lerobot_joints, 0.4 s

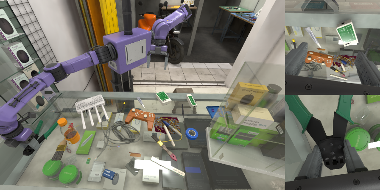R joints 111 100 74 55 -59 -111 39, 268 -793 1012, 0 0 -100, 74 67 0, 42. L joints 135 21 77 109 -35 -78 49, 389 -57 1202, 18 -26 -95, 82 57 0, 94. Torso joints 814. Base. Camera 853 -604 1608, -55 50 -67, 68 73 -1
{"right_j1.pos": 110.9, "right_j2.pos": 100.1, "right_j3.pos": 73.8, "right_j4.pos": 54.9, "right_j5.pos": -59.2, "right_j6.pos": -111.4, "right_j7.pos": 39.5, "right_grip.pos": 45, "left_j1.pos": 134.7, "left_j2.pos": 20.8, "left_j3.pos": 77.3, "left_j4.pos": 108.5, "left_j5.pos": -35.0, "left_j6.pos": -78.1, "left_j7.pos": 49.0, "left_grip.pos": 100, "t1.pos": 814.2, "forward.pos": 0.0, "left.pos": 0.0, "turn_left.pos": 0.0}

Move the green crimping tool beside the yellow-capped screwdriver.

{"right_j1.pos": 111.8, "right_j2.pos": 100.3, "right_j3.pos": 77.7, "right_j4.pos": 55.6, "right_j5.pos": -59.2, "right_j6.pos": -116.8, "right_j7.pos": 42.5, "right_grip.pos": 34, "left_j1.pos": 134.8, "left_j2.pos": 20.9, "left_j3.pos": 77.3, "left_j4.pos": 108.6, "left_j5.pos": -35.0, "left_j6.pos": -78.2, "left_j7.pos": 49.0, "left_grip.pos": 100, "t1.pos": 814.0, "forward.pos": 0.0, "left.pos": 0.0, "turn_left.pos": 0.0}
